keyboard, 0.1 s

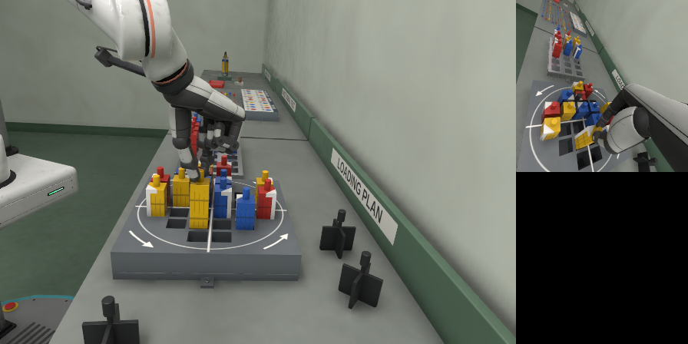R -91 262 646, 2 100 4, 58 -4 82, 1, tips 21 49 177, 23 78 179, 9 64 89, -14 61 80, -31 59 72. Camera 443, 3 37 93, 100 -7 0

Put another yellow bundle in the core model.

> a1 f9 x1
